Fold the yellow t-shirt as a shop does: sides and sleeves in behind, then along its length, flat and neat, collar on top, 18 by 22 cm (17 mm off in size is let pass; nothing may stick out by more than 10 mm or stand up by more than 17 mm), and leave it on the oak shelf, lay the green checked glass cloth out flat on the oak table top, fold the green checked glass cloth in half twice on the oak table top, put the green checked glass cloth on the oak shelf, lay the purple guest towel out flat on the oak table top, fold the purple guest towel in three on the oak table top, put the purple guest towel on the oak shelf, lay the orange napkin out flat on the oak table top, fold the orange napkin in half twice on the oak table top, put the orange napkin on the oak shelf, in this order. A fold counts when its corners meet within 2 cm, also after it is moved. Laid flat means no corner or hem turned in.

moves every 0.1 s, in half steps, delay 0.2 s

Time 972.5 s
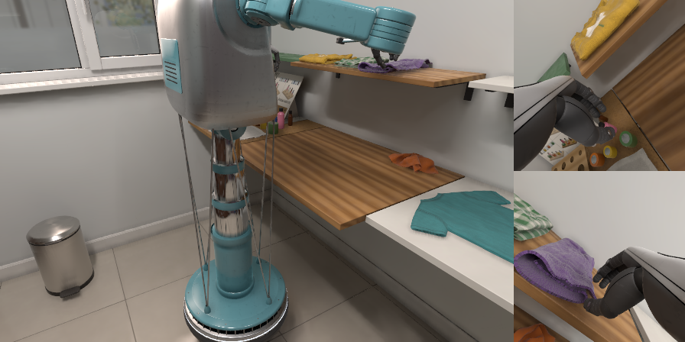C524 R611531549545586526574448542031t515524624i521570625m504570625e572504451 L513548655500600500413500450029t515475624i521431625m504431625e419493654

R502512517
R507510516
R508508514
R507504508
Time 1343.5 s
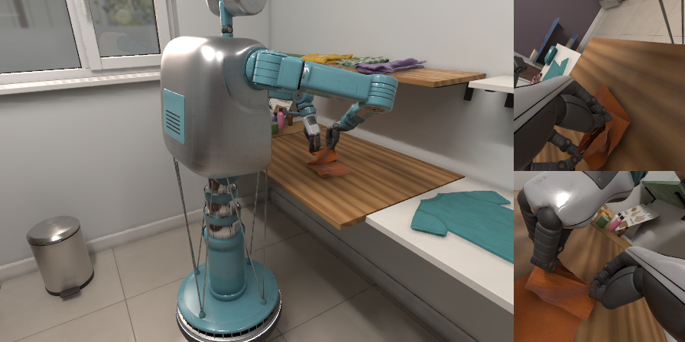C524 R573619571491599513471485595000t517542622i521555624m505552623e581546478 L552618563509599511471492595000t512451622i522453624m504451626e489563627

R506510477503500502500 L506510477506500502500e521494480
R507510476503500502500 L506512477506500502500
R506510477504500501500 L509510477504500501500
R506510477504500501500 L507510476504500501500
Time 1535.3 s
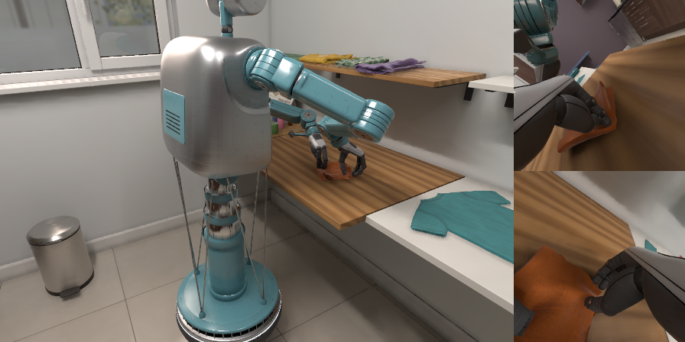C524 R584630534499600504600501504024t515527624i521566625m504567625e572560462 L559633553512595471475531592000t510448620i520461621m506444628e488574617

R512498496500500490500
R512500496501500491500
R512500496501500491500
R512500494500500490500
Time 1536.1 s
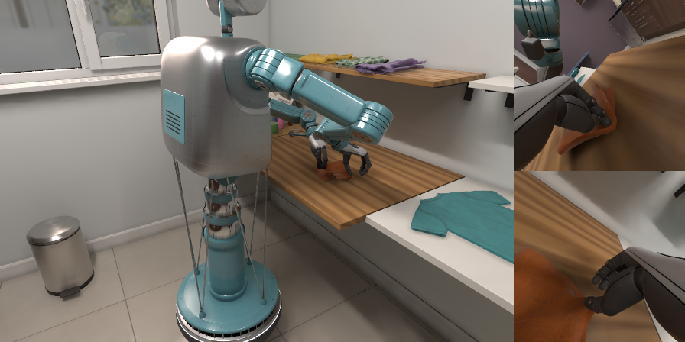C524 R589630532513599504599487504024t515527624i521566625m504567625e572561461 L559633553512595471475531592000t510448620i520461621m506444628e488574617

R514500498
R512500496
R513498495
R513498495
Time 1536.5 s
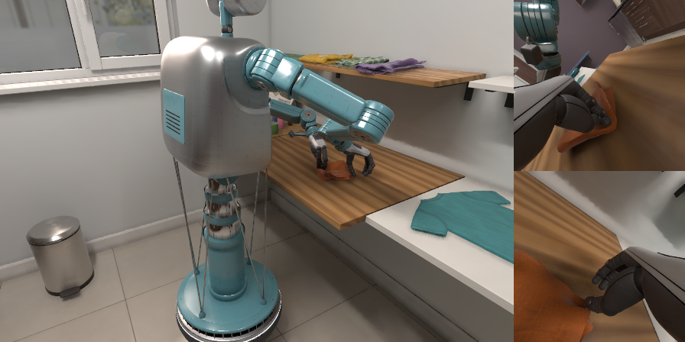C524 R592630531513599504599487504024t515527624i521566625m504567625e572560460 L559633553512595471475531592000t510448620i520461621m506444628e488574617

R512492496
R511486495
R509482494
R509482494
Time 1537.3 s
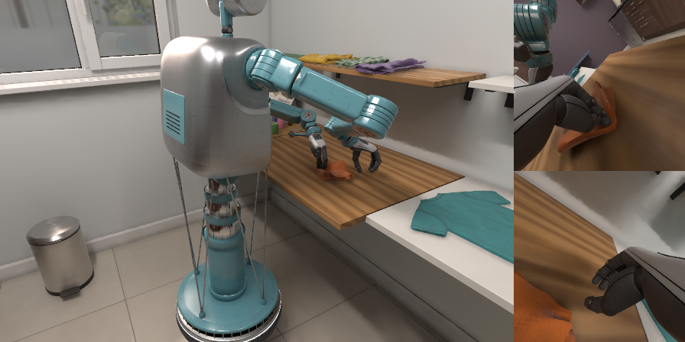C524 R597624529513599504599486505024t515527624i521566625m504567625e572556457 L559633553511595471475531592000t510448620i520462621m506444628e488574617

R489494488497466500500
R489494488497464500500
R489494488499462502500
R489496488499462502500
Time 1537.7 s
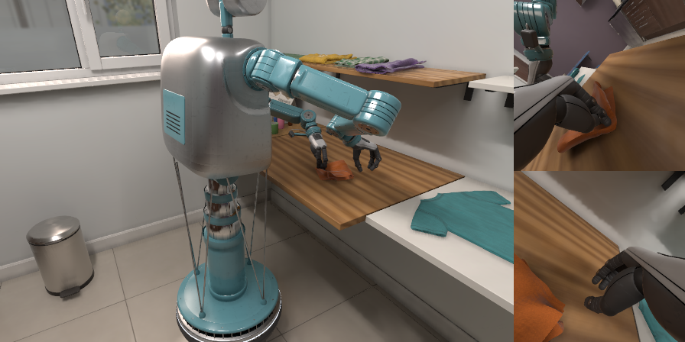C524 R595622526512599505596487525024t515527624i521566625m504567625e571552450 L559632553511595471475531592000t510448620i520462621m506444628e488574617

R489494488499462502500
R489494488499464502500
R491494489497464500500
R491496489497462500500
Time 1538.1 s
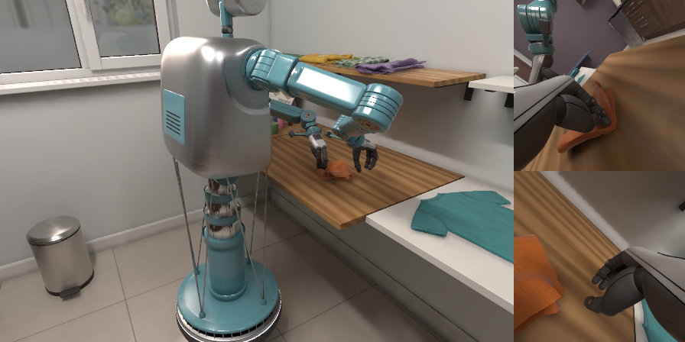C524 R593621524510599507585488551024t515527624i521566625m504567625e568546442 L559632553511595471475531592000t510448620i520462621m506444628e488574617

R489496488499462502500
R491496489499464502500
R493498493500464500500
R495502494503462500500
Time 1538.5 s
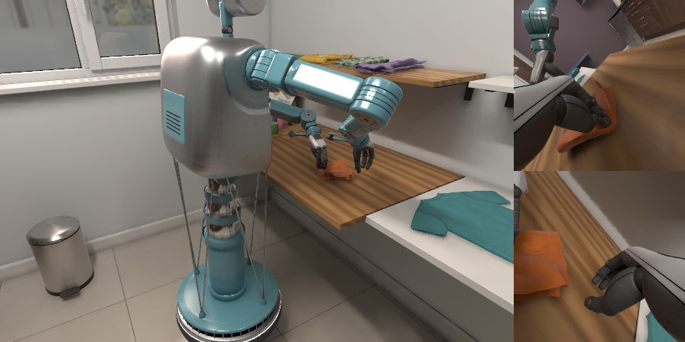C524 R590620521507599508568489572024t515527624i521566625m504567625e564541436 L559632553511595471475531592000t510448620i520462621m506444628e488574617

R496502495503462500500
R495502497503464500500
R496502499503464500500
R497502498503464500500e514478512
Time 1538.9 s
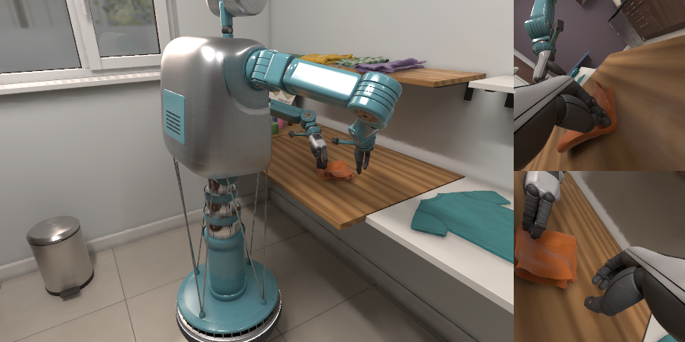C524 R589620520505599511546488588024t515527624i521566625m504567625e562539433 L559632553511595471475531592000t510448620i520462621m506444628e488574617

R498502499503468500500
R501500498504476498500
R501504496501480498500
R500504497500478500500
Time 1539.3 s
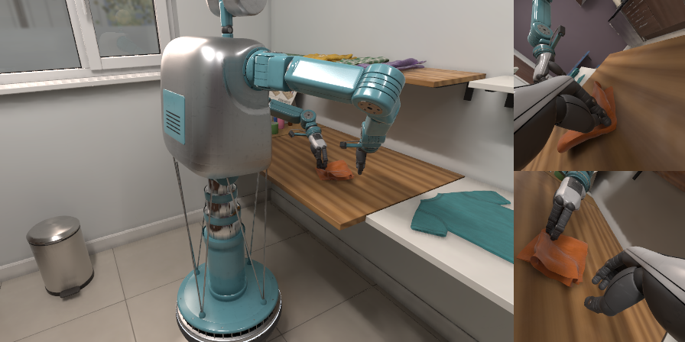C524 R588620520503599515523485596024t515527624i521566625m504567625e564534434 L559633553511595471475531592000t510448620i520462621m506444628e488574617

R497504498502472501500
R496500499503470500500
R496500499504476498500
R497500500503484500500
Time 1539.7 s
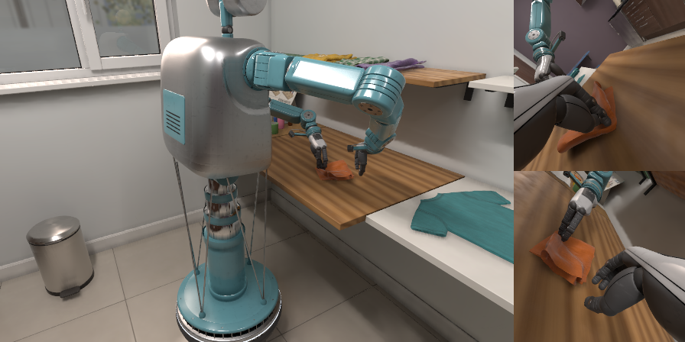C524 R588621519500599516506484599024t515527624i521566625m504567625e565535435 L559633553511595471475531592000t510448620i520462621m506444628e488574617

R500500500
hold
hold
hold
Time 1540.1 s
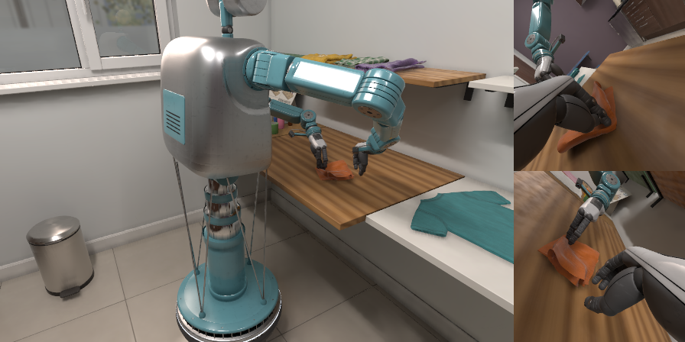C524 R588621519499598517497483598024t515527624i521566625m504567625e565537436 L559632553511595471475531592000t510448620i520462621m506444628e488574617

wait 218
R498500503503500500500t500497500i500503500m500503500 L500502500
R497500508504500501500t500495500i500505500m500505500 L500500500
R494500513506498502500i500505500 L499494502
R492500519509496501500 L499490502
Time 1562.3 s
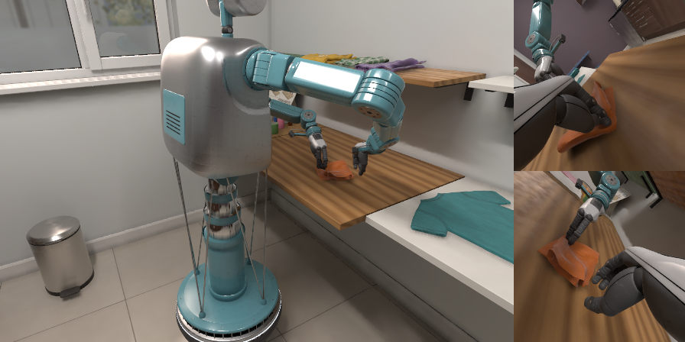C524 R587621520499598518497482598027t515526624i521568625m504568625e565537436 L559632553511595471475531592000t510448620i520462621m506444628e488574617

R489502519510496502500 L500486500
R490502522513496502500 L501484498
R488502524513496502500 L500484500
R488502524512496504500 L500484500
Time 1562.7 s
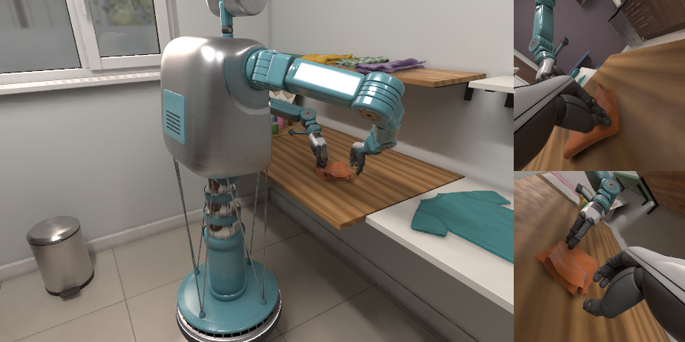C524 R586621524497597525495475597034t515522624i521572625m504572625e565539436 L559630554511595471475531592000t510448620i520462621m506444628e488573618

R490500522512496504500 L500484500
R488500521513496502500 L500486500t507485493i499504498m499515492
R488502521512496501500 L500486500t506489496i500501498m499512493
R489502519510498502500 L501486498t505503504i501492502m499507497
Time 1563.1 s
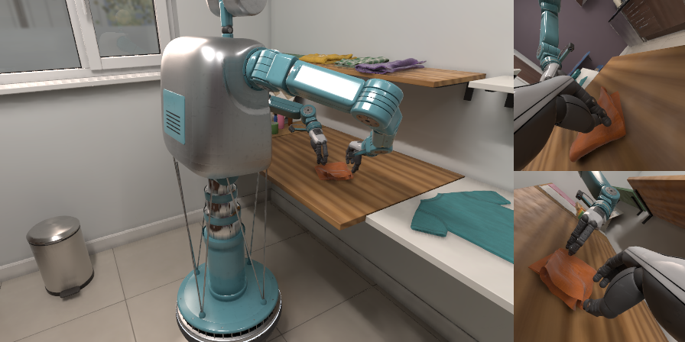C524 R583621529494594534492466594034t515522624i521572625m504572625e566543438 L559627554511595471475531592000t510448620i520462621m506444628e488572619

R493504514508498503500e494522501 L504490491t505500502i501494501m500507497
R496506509504498501500 L505492482501502498500t505504502i501494502m500506498
R498506503 L508494479t504510503i501493502m500504498
R500504500 L509496477501502498500t503510503i502493502e516490487
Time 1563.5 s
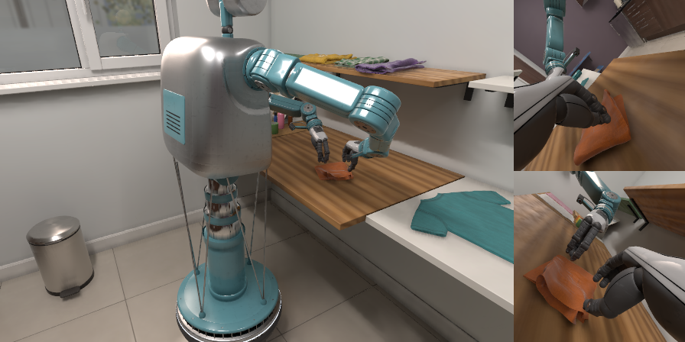C524 R581622533492591540491460591034t515522624i521572625m504572625e565547439 L559624552511595471476531592000t511448622i521456622m503444629e489571620

R500506500 L508498474501502498500t503506502i502495502m501505498
R500508500e496512499 L508498474502502497500
R500508500e494514498 L510496475
R500506500e496510499 L510496475503500500500m500504498
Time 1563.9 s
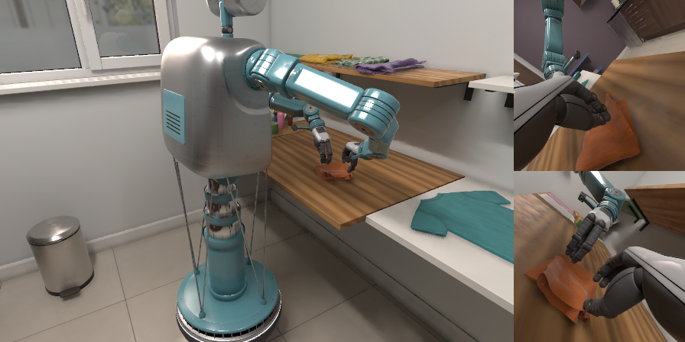C524 R581623533492591540491459591034t515522624i521572625m504572625e565549439 L561624547512595472477530593000t511450623i522453622m503445628e492569617

R500506500e497508500 L508496474503502500500t502505501
R500506500e497508500 L508498474501502498500i501497501
R500506500e497508500 L508498474501502498500
R500506500e497508500 L510498475t501504501
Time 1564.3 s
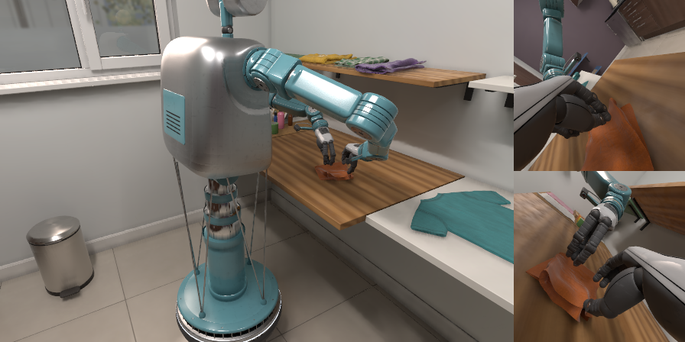C524 R581624533492591540491459591034t515522624i521572625m504572625e564551439 L563623542513596474479529593000t511451622i523453622m503445628e495568613

R500508500e496508499 L508498479502500497500
R500508500e496510502 L505498482
R500510500e496510502 L504500488
R500510500e496512502 L503504492500502500500i501497501
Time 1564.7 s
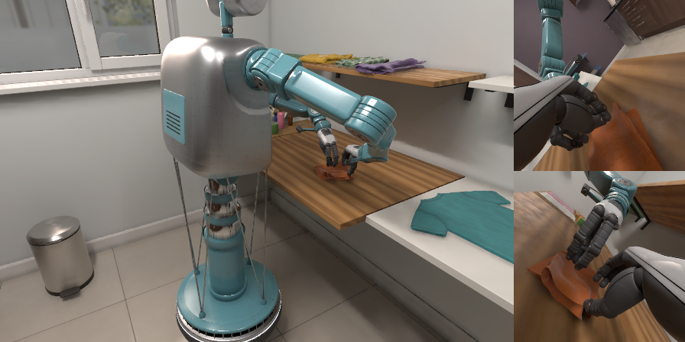C524 R581626533492591540491459591034t515522624i521572625m504572625e563553439 L565622537514596475480528594000t511451622i523453622m503446628e497568609

R500510500e496514502 L502506497
R500512500 L501504498500500500500
R500510500 L500506500i501498501
R500510500 L500506500
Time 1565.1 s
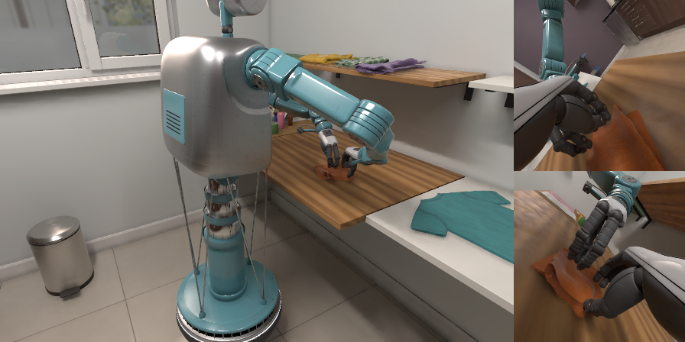C524 R581628533492591540491459591034t515522624i521572625m504572625e562555439 L566623535514596475481528594000t511452622i523452622m503446628e498568607

R500512500 L501504498
R500512500e493518503 L501504498
Re493514500
R500506500t500498500 L500502500
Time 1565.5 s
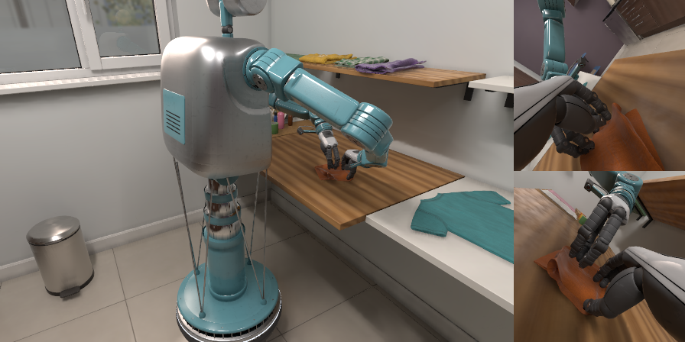C524 R581630533492591540491459591034t515523624i521572625m504572625e562557440 L566624535514596475480528594000t511452622i524452623m503446628e498568606

R500506500
Rt500496501
hold
Rt499495501
hold
Rt499494501 L501502498
Rt499493501 L501504498
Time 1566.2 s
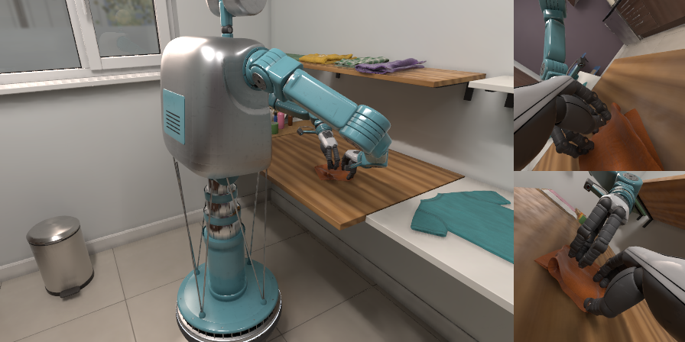C524 R581630533492591540491459591032t515524624i521572625m504572625e561558440 L566624535514596475480528594000t511452622i524452623m503446628e498569606

L500506500
Rt499493501 L499508502
Rt499492501 L498510499
R500506500 L498512499
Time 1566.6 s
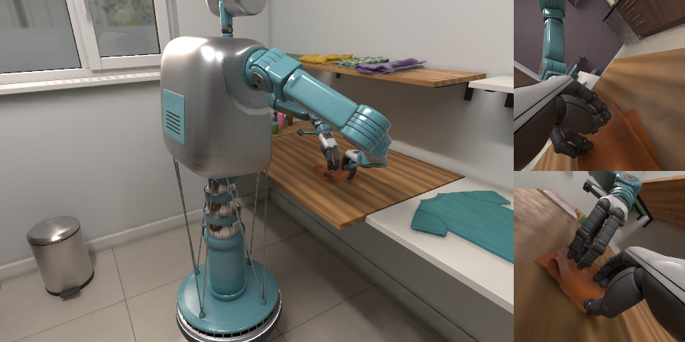C524 R581630533492591540491459591032t515524624i521572625m504572625e561558440 L566625535514596475480528594000t511452622i524452623m503446628e498569606

Rt499491501 L498512499
L498510499
L498508499i500500501
Rt499491501 L498508499t502502501i499501500m501505498
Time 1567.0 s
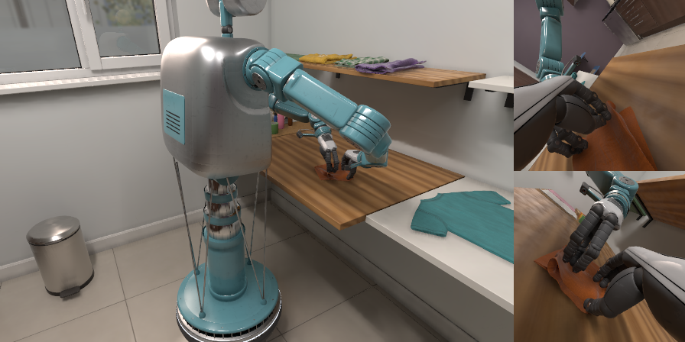C524 R581630533492591540491459591033t515524624i521572625m504572625e561558440 L565628535514596475480528594000t511452622i524452623m503446628e497570605

L497508498t503488496i498510496m501510495
Rt499490501 L494508498t505475488i496518491m502514492
L494508498t507468483i495520490m502516491
L494508498i496515492m503516491
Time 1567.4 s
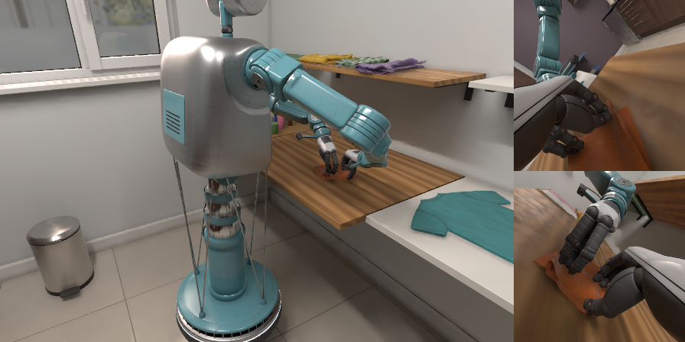C524 R581630533492591540491459591033t515523624i521572625m504572625e561558440 L564629534514596475480528594000t512450622i524456622m502447627e497571604

Rt499490501 L492508497i498517490
Rt499489501 L491508499
L493506500t506474484i497518490m501517490
L493504500
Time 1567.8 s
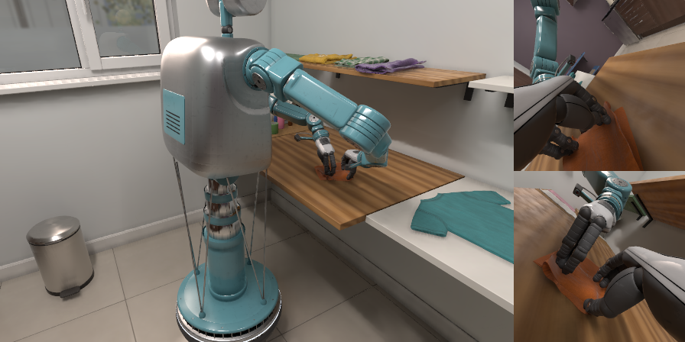C524 R581630533492591540491459591034t515523624i521572625m504572625e561558440 L563631534514596475480528594000t513446621i521458622m504447627e496572605

L492504497
L492502497
Rt499489501 L491502499
L491502499
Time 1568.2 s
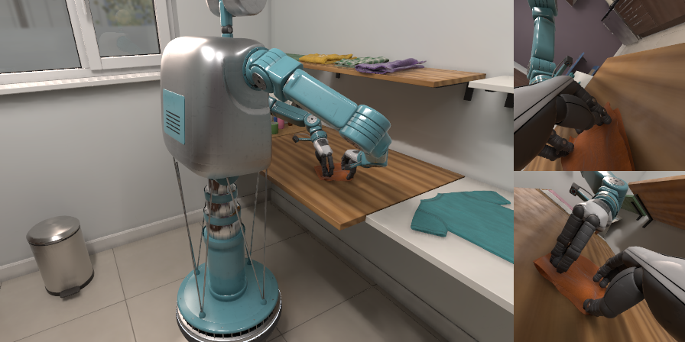C524 R581630534492591540491459591034t515523624i521572625m504572625e561558440 L561632534514596475480528594000t513446621i521458623m504447627e495573606

Rt499488501 L493502500
L496502499
hold
hold
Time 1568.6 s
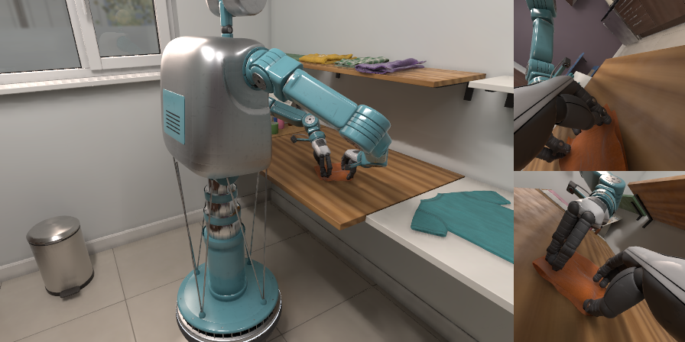C524 R581630534492591540491459591034t515522624i521572625m504572625e561558440 L559632534514596475480528594000t513446621i521458623m504447627e494573607

hold
hold
Rt499488500
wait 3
Rt500496501i500498500m500499500
Rt500504500i500496500m500498500
Rt501509499i500494499m500497499
Ri500495499m500497499
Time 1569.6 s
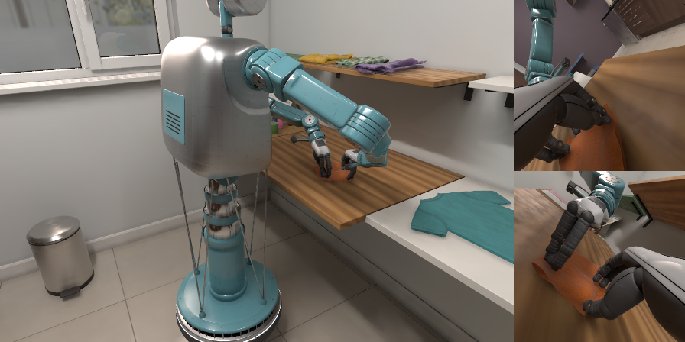C524 R581630533492591540491459591034t515521624i521571625m504571625e561558440 L559632533514596475480528594000t513446621i521458623m504447627e494574607

Rt500503500m500497500
Rt500499500
hold
Rt500498501 L500500500
Rt500498501i500501501
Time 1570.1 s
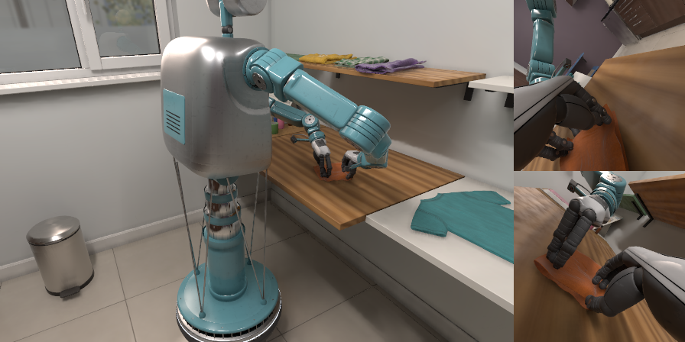C524 R581631533492591540491459591022t516528623i521565624m504567625e561559440 L559632533514596475480528594000t513446621i521458623m504447627e494574607

Rt499497501
Rm500499500
Rt500498501i500499500
hold
Rm500499500
Ri500499500
Rm500499500
Rt499498500
Ri500499500m500499500
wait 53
L498500499
L497500498
L495500497
L495500497
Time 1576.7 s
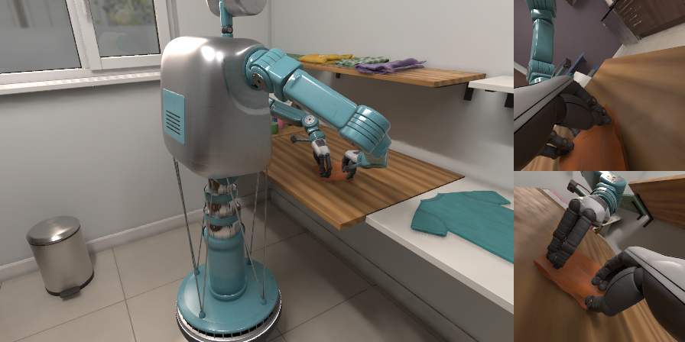C524 R581631533492591540491459591020t516529624i521564625m504564625e561559440 L559632533514596475480528594000t513446621i521458622m504447627e494574608

L495502497
L496504499
L497504500
L500504500
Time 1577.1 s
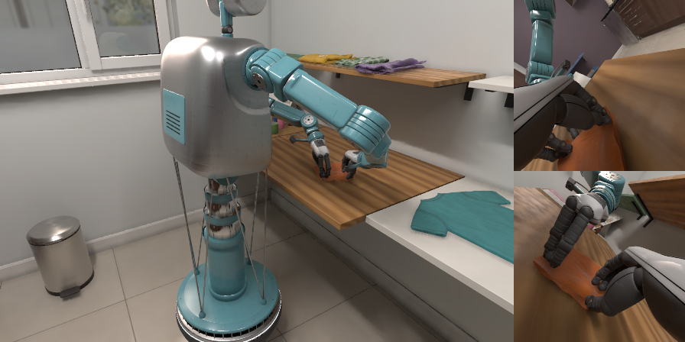C524 R581631533492591540491459591020t516529624i521564625m504564625e561559440 L558632533514596475480528594000t513446621i521458622m504447627e494574608

L500504500
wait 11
R500500500
R500498500e495506497
R500494500e493504495
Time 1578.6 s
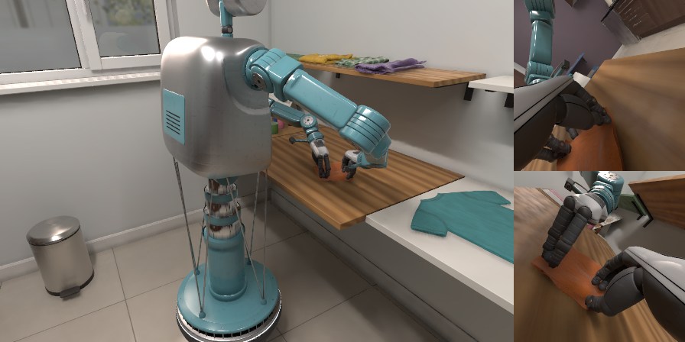C524 R581631533492591540491459591020t515529624i521564625m504564625e561559440 L558632533515596475480528594000t513446621i521458622m504448626e493574608

R499488502e496500495
R500484500
R500486500t500495500i500507500m500507500
R504486498498500499500i500508500
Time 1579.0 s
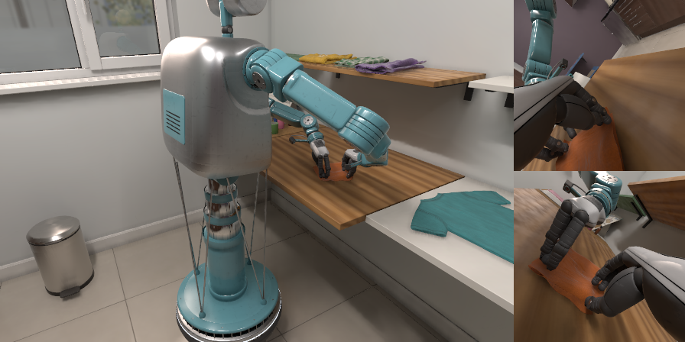C524 R581629533492591540491459591022t515527624i521564625m504564625e560559439 L558633532514596475480528594000t513446621i521458622m504448626e493574608

R505486493497500500500m500506500
R508486489494500501500
R510488485491500499500
R513488482490500498500
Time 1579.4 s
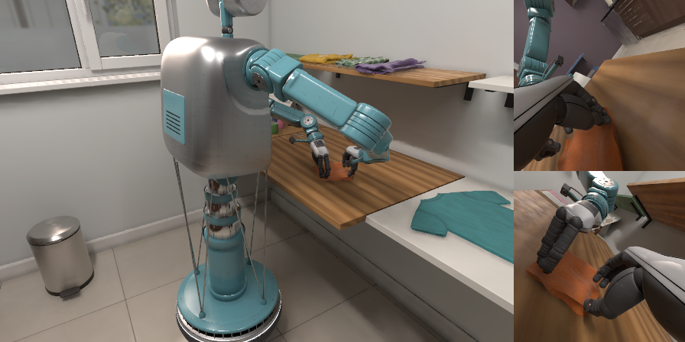C524 R581626532492592539491461591034t515523624i521572625m504571625e561557438 L558633533514596475480528594000t513446621i521458622m504448626e493574608

R513486482490500500500
R514488480490500500500
R514490480490500498500
R516492480488502496500
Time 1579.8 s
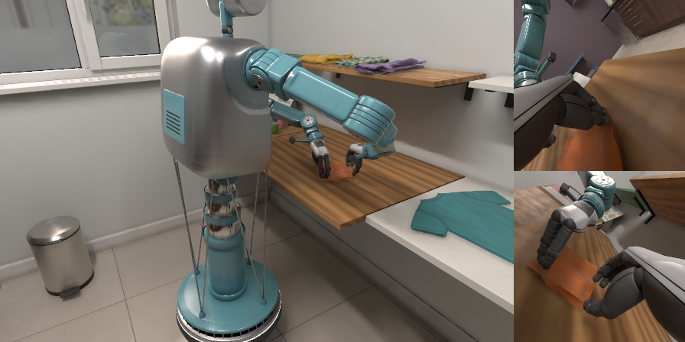C524 R584623528493595532491468594034t515522624i521572625m504572625e562552437 L558633533514596475480528594000t513446621i521458622m504448626e493574608

R515496481488502496500
R515500481486504495500
R518502481486506495500
R513502485491504496500
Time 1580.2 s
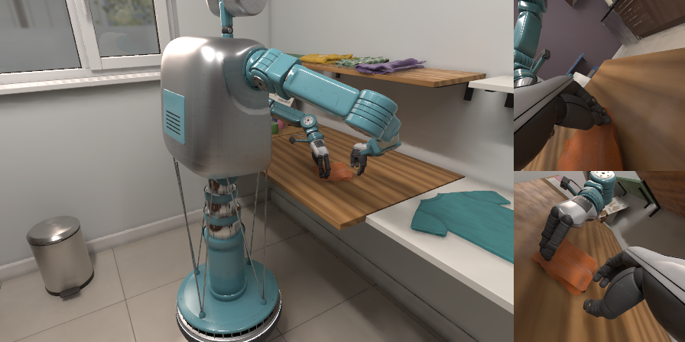C524 R587622524496597523491476597034t515522624i521572625m504572625e562548436 L558633533514596475480528594000t513446621i521458622m504448626e493574608

R508502491
R504500498498500499500
hold
hold
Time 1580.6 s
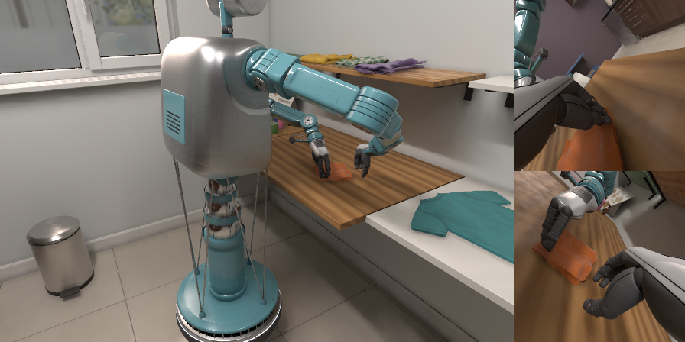C524 R590623521499598518493482598034t515522624i521572625m504572625e562546435 L558633533514596475480528594000t513446621i521458622m504448626e493574608

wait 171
R497500498t500504500i500496500m500496500
R495500497i500495500 L500500500
R489500495i500495500m500495500 L498494499
R482500495t500503500i500495500m500495500 L500490500
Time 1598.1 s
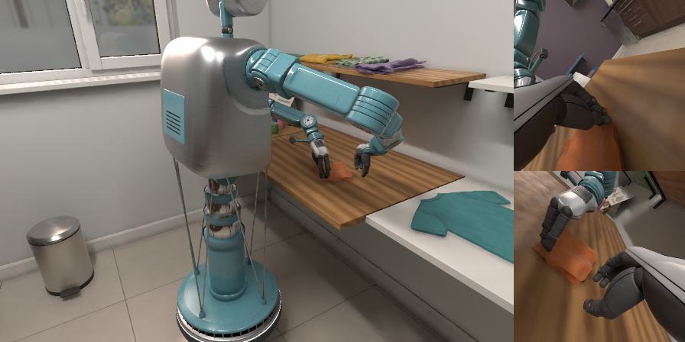C524 R590623521499598518493482598033t515523624i521571625m504571625e562546435 L558633533514596475480528594000t513446621i521458622m504448626e493574608

R476500493t500503500i500495500m500495500 L499484502
R474500492i500495500m500495500 L499482502
R474502492t500503500i500495500m500495500 L497482508
R475502494t500503500i500495500m500495500 L495482514498498499500e496486524
